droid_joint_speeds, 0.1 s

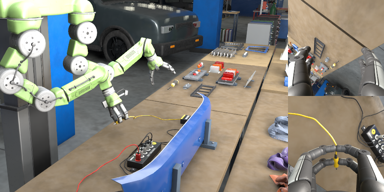R joints -63 -34 73 69 121 113 -119, 349 123 71, 45 5 -89, 70 -63 32, 0, tips 19 -6 130, 18 5 130, -18 10 129, -18 -11 129. L joints 60 -15 71 66 147 105 116, 351 664 177, 28 50 -82, -80 -35 -49, 126, tips 18 74 147, 18 -74 147, -18 -74 147, -18 74 147. Torso joints 745. Base. Camera 1043 -1250 705, -37 88 -31, 92 40 2

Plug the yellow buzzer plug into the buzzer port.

[-0.14, 0.05, -0.31, 0.18, -0.64, -0.37, 1.12, 1.00, 0.000, 0.000, 0.000, 0.000, 0.000, 0.000, 0.000, 0.000, 0.000, 0.000, 0.000, 0.000, 0.00, 0.00, 0.00, 0.00, 0.00, 0.00, 0.00, 0.00, 0.000, 0.000, 0.000, 0.000, 0.000, 0.000, 0.000, 0.000, 0.000, 0.000, 0.000, 0.000, 0.000, 0.000, 0.000, 0.00]
